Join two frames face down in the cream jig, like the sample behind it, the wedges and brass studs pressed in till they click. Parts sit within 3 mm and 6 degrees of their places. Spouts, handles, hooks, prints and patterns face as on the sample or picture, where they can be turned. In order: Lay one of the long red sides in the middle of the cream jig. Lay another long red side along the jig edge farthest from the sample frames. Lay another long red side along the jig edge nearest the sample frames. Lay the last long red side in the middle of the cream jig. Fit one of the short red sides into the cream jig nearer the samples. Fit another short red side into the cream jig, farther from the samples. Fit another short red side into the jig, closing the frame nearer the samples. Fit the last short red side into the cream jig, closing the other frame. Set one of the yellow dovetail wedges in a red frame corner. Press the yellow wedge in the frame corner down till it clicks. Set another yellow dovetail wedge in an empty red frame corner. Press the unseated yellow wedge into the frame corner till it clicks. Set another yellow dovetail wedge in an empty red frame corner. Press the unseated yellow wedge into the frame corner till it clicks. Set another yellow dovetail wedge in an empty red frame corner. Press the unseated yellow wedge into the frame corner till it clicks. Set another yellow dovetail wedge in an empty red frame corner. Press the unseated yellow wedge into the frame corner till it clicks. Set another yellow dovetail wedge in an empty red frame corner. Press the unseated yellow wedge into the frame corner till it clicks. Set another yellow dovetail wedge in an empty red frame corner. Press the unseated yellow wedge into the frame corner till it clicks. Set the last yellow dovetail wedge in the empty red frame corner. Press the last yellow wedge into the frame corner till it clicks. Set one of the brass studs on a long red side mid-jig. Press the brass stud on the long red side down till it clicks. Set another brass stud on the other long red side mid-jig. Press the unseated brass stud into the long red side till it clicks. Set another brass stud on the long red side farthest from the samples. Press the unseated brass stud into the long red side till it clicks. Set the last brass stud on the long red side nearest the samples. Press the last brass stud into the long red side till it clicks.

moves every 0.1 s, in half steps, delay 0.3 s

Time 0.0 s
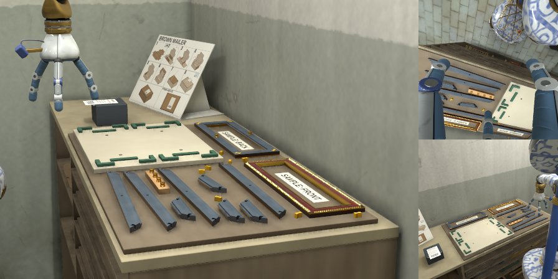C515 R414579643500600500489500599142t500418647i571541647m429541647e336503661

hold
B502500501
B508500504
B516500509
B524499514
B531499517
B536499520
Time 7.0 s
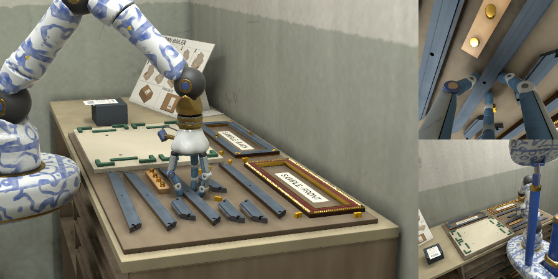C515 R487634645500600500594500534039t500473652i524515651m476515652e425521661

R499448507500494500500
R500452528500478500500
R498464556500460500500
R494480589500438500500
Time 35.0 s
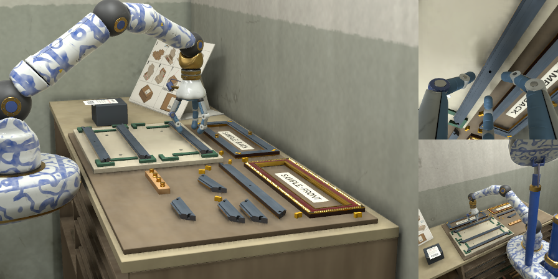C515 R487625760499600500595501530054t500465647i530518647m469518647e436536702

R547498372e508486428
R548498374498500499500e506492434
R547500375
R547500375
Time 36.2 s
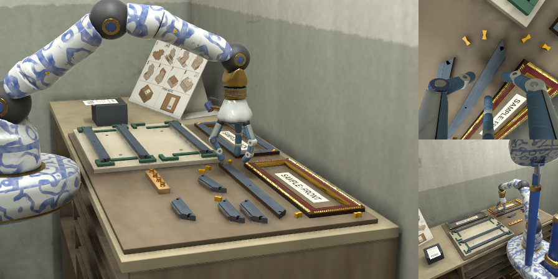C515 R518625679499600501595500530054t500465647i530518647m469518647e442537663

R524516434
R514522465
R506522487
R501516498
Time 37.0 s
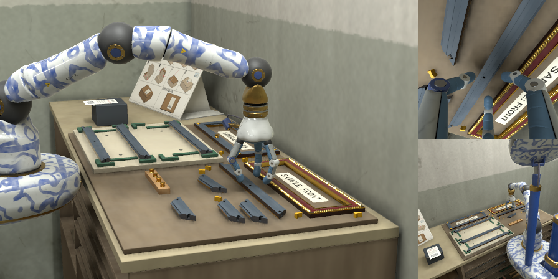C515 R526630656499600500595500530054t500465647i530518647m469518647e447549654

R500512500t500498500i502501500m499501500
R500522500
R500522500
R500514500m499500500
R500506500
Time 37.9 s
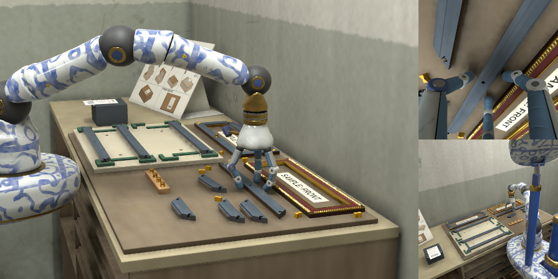C515 R526635656500600500595500530058t500463647i532519647m468518647e448550653

Rt500504502i497498501
Rt500504502i497498501m504498501
Ri497498501
Rt500505501i497498501m504498501
Rt500505501i497498501m503498501
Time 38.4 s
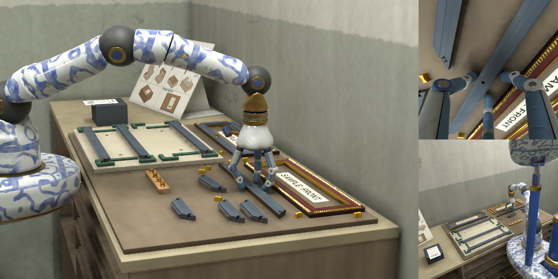C515 R526635656500600500595500530049t500468649i529517648m472516648e448550653

Rt500505501i497498501m503498501
Rt500505501i497498501m503497501
Rt500506500i497497501m503496501
Rt500508499
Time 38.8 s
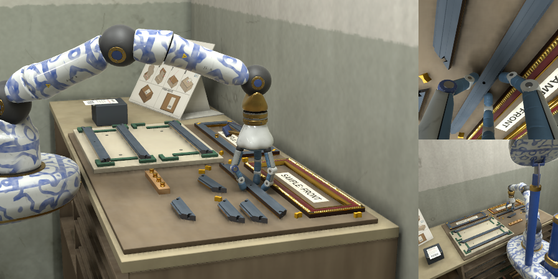C515 R526635656500600500595500530042t500472651i526515649m475515649e448550653

Ri498496501m502495501
R500500500i498495500m502494500
R500490500
R500476500
R499458502
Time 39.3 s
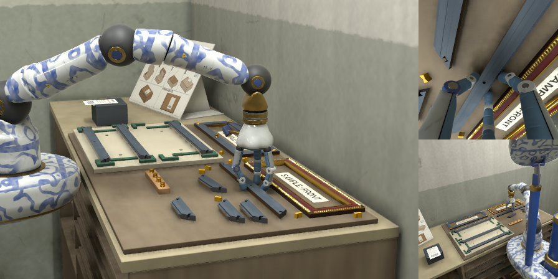C515 R526634656500600500595500530040t500473652i525515651m476515651e448550654

R495448506
R484454526499500502500
R470464548
R453480575
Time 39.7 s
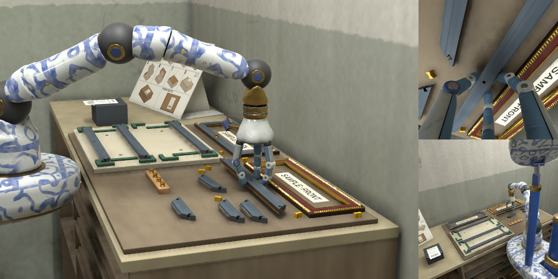C515 R526628656500600500595500530040t500473652i524515652m476514652e446546654

R437492594500500500500
R430498608e462444530
R428498611
R429500610
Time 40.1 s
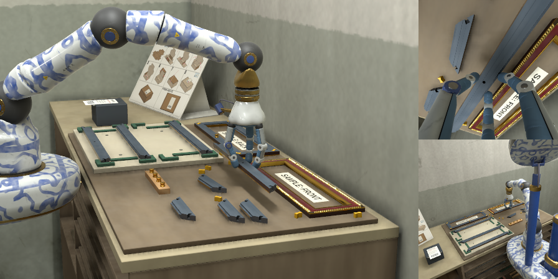C515 R518622669500600500595501530040t500473652i524515652m476514652e439535660

R429500610
R428498611
R429498610
R430498611
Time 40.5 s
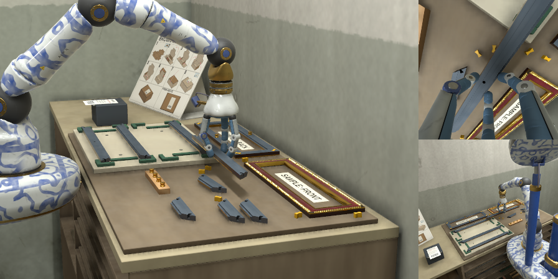C515 R502622693500600499595500530040t500473652i524515652m476514652e432525669

R430500611
R429500610e485492542
R429498610e488496542
R429498610e489500548
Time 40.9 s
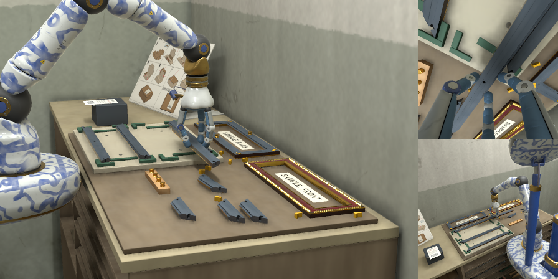C515 R487622717500600499595500530040t500473652i524515652m476514652e426521679

R430500608e489502551
R433500605e492506550
R438500596
R452502572
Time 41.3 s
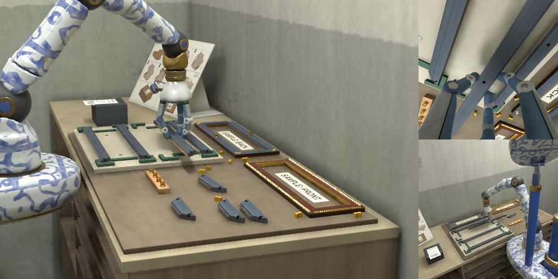C515 R471622741500600499595501530040t500473652i524515652m476514652e424520690

R470506545
R488512521
R498512506
R500506500
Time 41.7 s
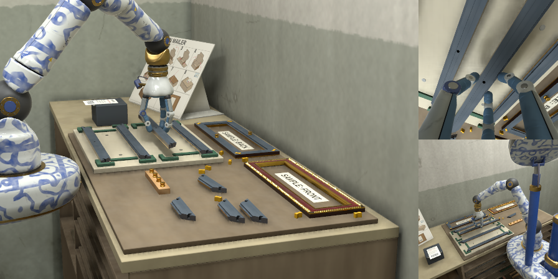C515 R460622760500600499595501530040t500473652i524515652m476514652e423522699

hold
hold
R500510500503498500500
R498518499
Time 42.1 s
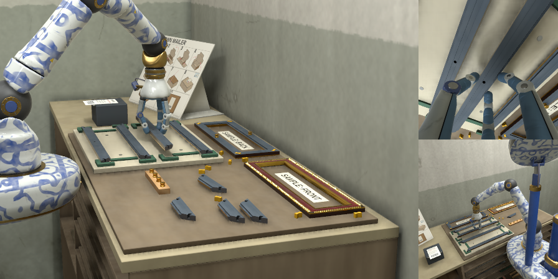C515 R459624761499600499595501530040t500473652i524515652m476514652e423523699

R500514497503498500500
R501508498
R500504497502500501500
R500502497
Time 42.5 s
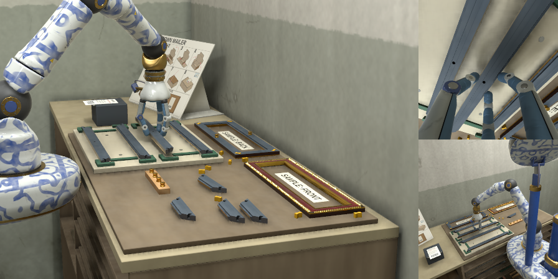C515 R459627761499600501595500531040t500473652i524515652m476514652e424523699

R501504498498500499500
R500508500496500499500
R499510502
R498508499
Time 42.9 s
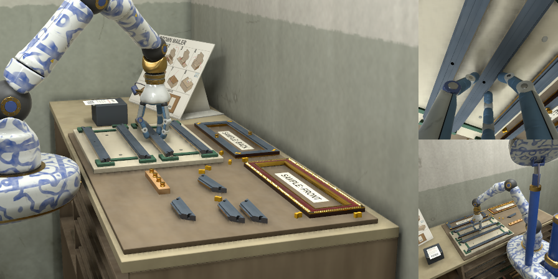C515 R459628761499600502595500531040t500473652i524515652m476514652e424524699

R498504499
hold
hold
hold
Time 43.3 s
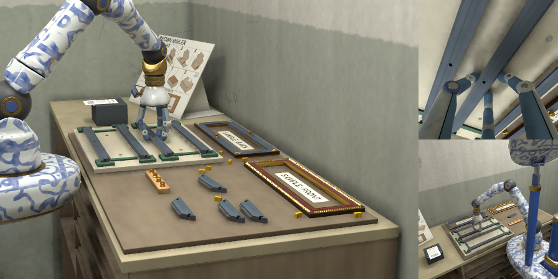C515 R458630761499600500595501531040t500473652i524515652m476514652e425524700

R500500500t500504499i499498500m501497500
Rt500499500i499500500m501500500
Ri501500500m499500500
Rt500499500i502501500m498501500
Rt500498499i503501499m497501499
Rt500497499i503501499m497501499
Rt500497497i503501498m498501498
Rt500498496i503501497m497501497
Rt500496496i506503497m495503497
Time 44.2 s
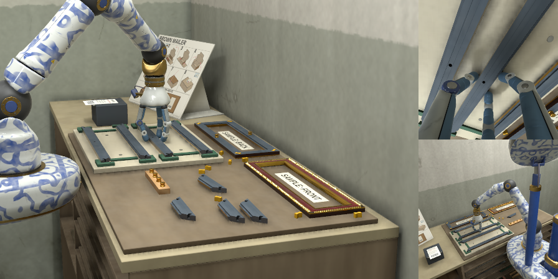C515 R458630761499600500595501531045t500470652i526516651m474515651e425525700

Rt500495497m495503497
Rt500497498i503501498m498501498
Ri499499499
R500494500t500501500
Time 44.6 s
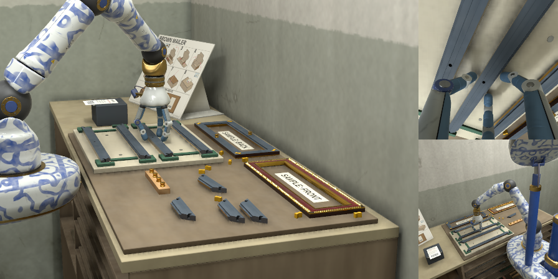C515 R458630761499600500595501531053t500466648i530518648m471517648e425525700

R500486500
R502480494
R506478484
R514482462
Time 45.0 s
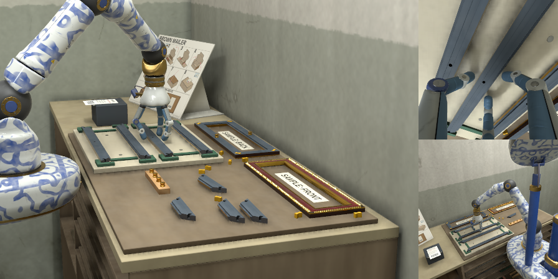C515 R458629761499600500595501531055t500464646i531518647m470518647e424524700

R524490431
R534498406500502500500
R541500388
R543500380e496484436
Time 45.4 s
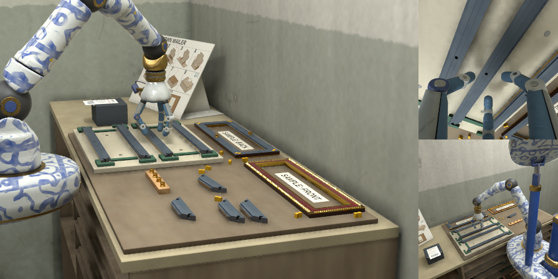C515 R461625755500600500595500531054t500465647i530518647m470518647e422521694

R543500380e496488439
R543500380e495492444
R542500381e496494449
R543500380497502500500e499498452
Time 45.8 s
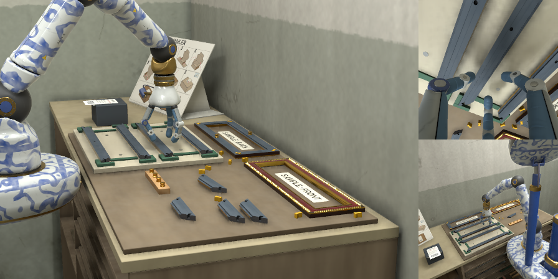C515 R469625731500600501595500530054t500465647i530518647m470518647e421517681

R543500380e501502452
R545500381
R543500380
R543500380
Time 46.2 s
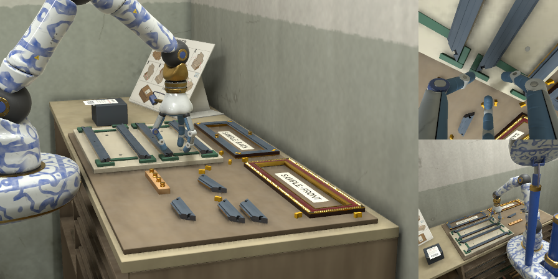C515 R479625704499600500595500530054t500465647i530518647m470518647e421516670

R544498383498502499500
R543500380
R542500381
R542500381
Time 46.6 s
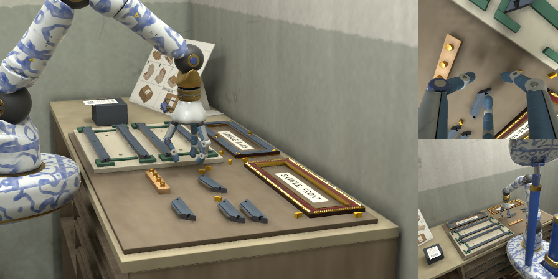C515 R488625678499600500596501529054t500465647i530518647m470518647e422519660

R543498380e519536446
R544498383500502500500e522540446
R543500380e525546448
R541500386e526550454
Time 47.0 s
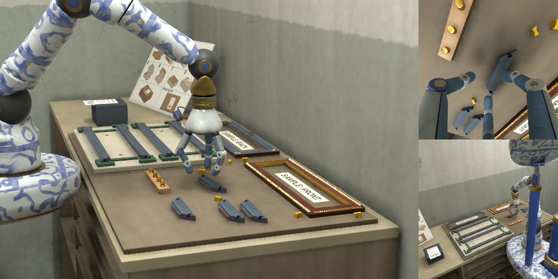C515 R497625652499600500596501529054t500465647i530518647m470518647e426525649

R541500388
R533506408
R523516438
R514520468497502497500
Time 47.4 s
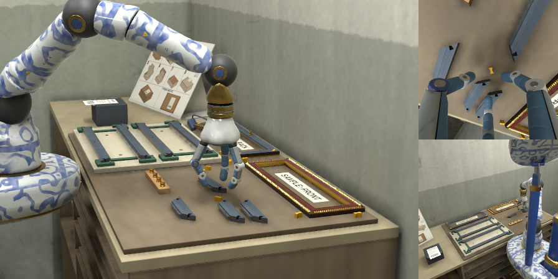C515 R507625626499600501596501528054t500465647i530518647m470518647e432537638

R506520487
R501514498498500499500
hold
R500502500
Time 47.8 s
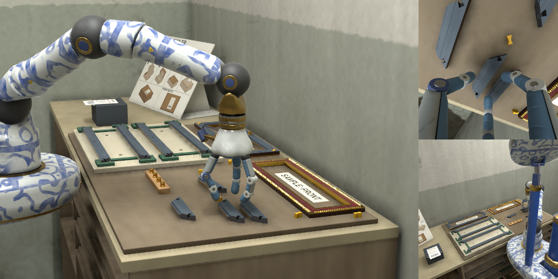C515 R511629614500600500596500527054t500465647i530518647m470518647e436544635

R500500500
hold
R499504502499500504500
R496516499498500512500
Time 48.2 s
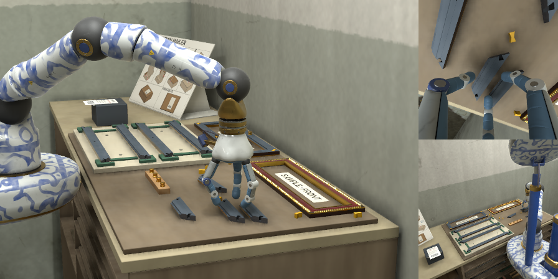C515 R511630614500600500596500528054t500465647i530518647m470518647e436544635

R496520499497500513500
R499516502
R496508499
R490504497
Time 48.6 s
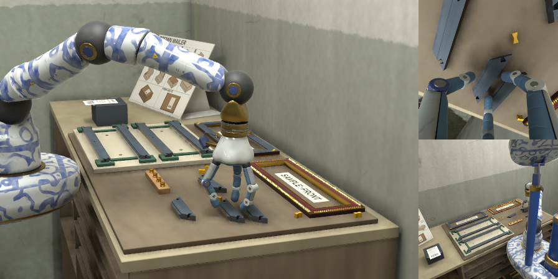C515 R510633614493600499596507528054t500465647i530518647m470518647e439548635

R490498497
R496492499
R501488498503500497500
R504488501503500490500
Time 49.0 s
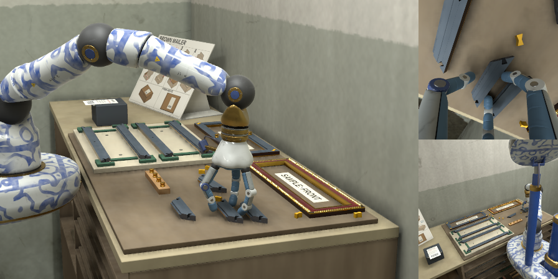C515 R509634614493600498596507528054t500465647i530518647m470518647e438547635

R504490501503500487500
R503494503
hold
hold
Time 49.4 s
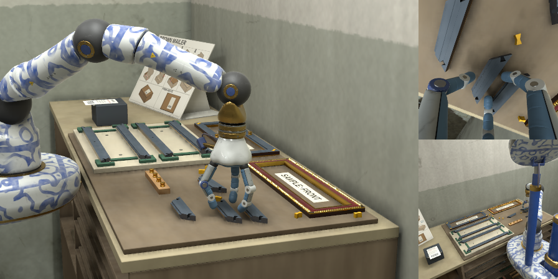C515 R509632614499600500596501528054t500465647i530518647m470518647e435544634

hold
R497506500t500498500i502501500m498501500
R497512500
R498514499
R498514499
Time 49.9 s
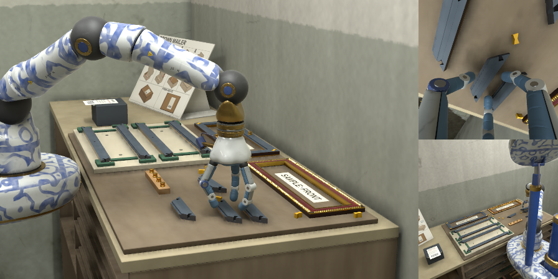C515 R510632614499600500596500528054t500465647i530518647m470518647e435544634

R500508500
hold
hold
hold
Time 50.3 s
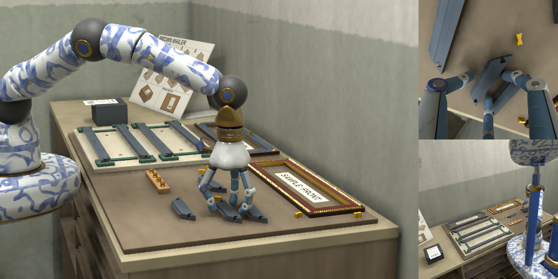C515 R509635614499600500596501528058t500463647i532519647m468519647e436545634

Rt500504502i497498501m503498501
hold
Rt500504502i497498501m503498501
Rt500504502i497498501m504498501
Rt500505501i497498501
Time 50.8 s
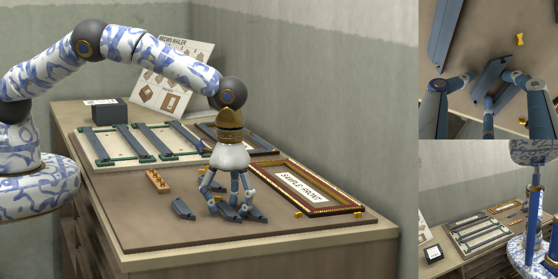C515 R509635614499600500596501528054t500466648i530518648m469518647e436545634

Rt500505501i496498501m504498501
Rt500506500m504498501
Rt500506500i496498501
Rt500506501i497497501m503497501
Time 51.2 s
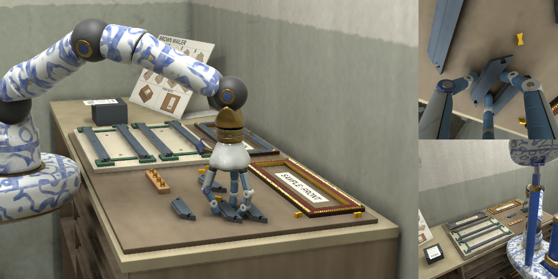C515 R509635614499600500596501528045t500471650i527516649m473516649e436545634

Rt500506501
Rt500508499i498496501m502496501
Rt500510498i498495501m502495501
R500500500i498494501m501494501
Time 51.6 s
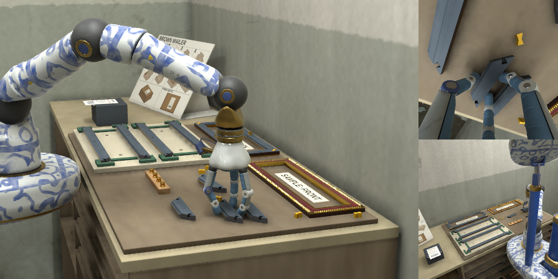C515 R509634614499600500596501528041t500473652i525516650m475516650e436544634

R500492500i497492499m503492499
R500480500
R499464502
R496456507500504500500
R493462528500512500500
